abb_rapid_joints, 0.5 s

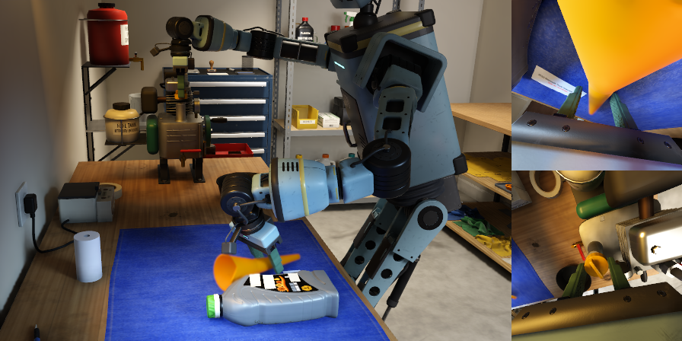R joints 116 19 -83 52 89 -101 -152, 631 -188 1089, -1 -1 -100, 10 -99 1, 40. L joints 40 62 -29 82 85 -100 46, 356 477 805, -35 -30 -89, 65 -76 0, 52. Torso joints 462. Base. Camera 413 1581 1353, -2 -96 -29, -100 1 2
T_ROB_R: MoveAbsJ [115.8,18.8,-83.2,52.5,89.4,-101.3,-151.9], vmax, fine, tool0;
T_ROB_R: g_MoveTo 39.6;
T_ROB_L: MoveAbsJ [39.7,62.4,-29.1,81.6,84.6,-99.5,46.1], vmax, fine, tool0;
T_ROB_L: g_MoveTo 52.0;
Set_torso [462.4];
Set_base [0.0,0.0,0.0];

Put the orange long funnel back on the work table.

T_ROB_R: MoveAbsJ [113.6,18.8,-83.3,53.3,88.4,-99.4,-151.3], vmax, fine, tool0;
T_ROB_R: g_MoveTo 0.5;
T_ROB_L: MoveAbsJ [39.7,62.6,-29.0,81.8,84.8,-99.7,46.2], vmax, fine, tool0;
Set_base [0.1,-0.1,0.0];
